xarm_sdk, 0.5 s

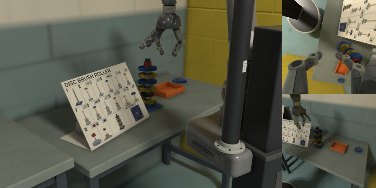R 540 -5 342, 0 0 -100, 87 50 0, 41, tips 0 -33 176, 30 124 157, 0 31 178, -30 124 157. Base. Camera -687 792 651, 83 -44 -34, -47 -88 0
arm.set_servo_cartesian([539.7, -4.8, 342.2, 179.9, 0.0, 120.1])
arm.set_gripper_position(229)
arm.move_thumb(0.0, -33.3, 175.7)
arm.move_index(30.3, 124.4, 157.2)
arm.move_middle(0.0, 31.1, 178.0)
arm.move_ring(-30.3, 124.4, 157.2)
base.move(0.0, 0.0, 0.0)

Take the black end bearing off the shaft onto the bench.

arm.set_servo_cartesian([539.8, -5.0, 342.4, 180.0, 0.0, 120.1])
arm.set_gripper_position(234)
arm.move_thumb(0.0, -33.7, 175.8)
arm.move_index(30.3, 124.4, 157.0)
arm.move_middle(0.0, 31.6, 177.9)
arm.move_ring(-30.3, 124.4, 157.0)
base.move(132.4, 0.0, 0.0)
